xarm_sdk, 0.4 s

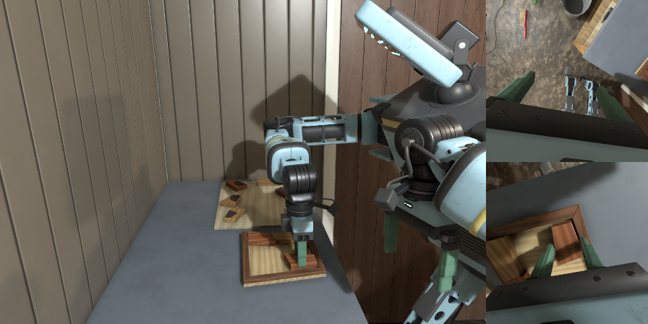R 425 -111 44, -1 0 -100, 29 96 0, 46. L 374 217 204, 0 0 -100, 0 -100 0, 110. Base. Camera 784 650 545, -26 -92 -28, -96 29 -4
right.set_servo_cartesian([425.2, -110.5, 43.9, -180.0, -0.7, 163.4])
right.set_gripper_position(354)
left.set_servo_cartesian([373.8, 217.2, 203.7, 179.8, 0.0, 0.1])
left.set_gripper_position(850)
base.move(0.0, 0.0, 0.0)

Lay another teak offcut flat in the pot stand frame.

right.set_servo_cartesian([424.2, -109.1, 36.8, -180.0, -0.7, 163.4])
right.set_gripper_position(279)
left.set_servo_cartesian([373.9, 217.1, 203.7, 179.8, 0.0, 0.1])
base.move(-0.1, -0.2, 0.0)
